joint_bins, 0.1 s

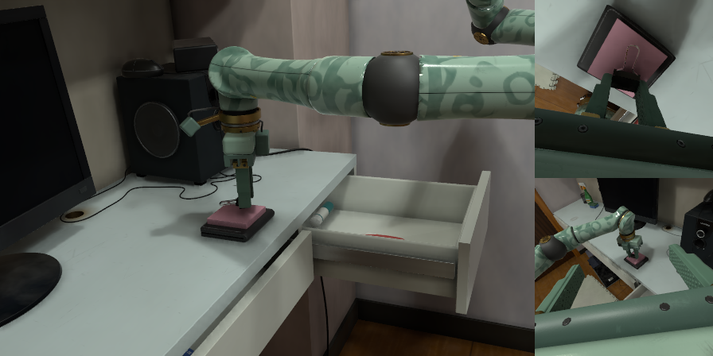R joints 105 39 -37 128 -127 84 11, 507 -55 525, 56 77 -30, 81 -59 -1, 110. L joints 112 22 -94 47 -121 107 11, 723 242 188, 2 0 -100, 36 -93 1, 31. Torso joints 130. Camera 277 1041 552, 42 -84 -34, -90 -42 -7

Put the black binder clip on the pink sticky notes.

128 128 128 128 128 128 128 255 127 128 128 128 128 127 128 51 128
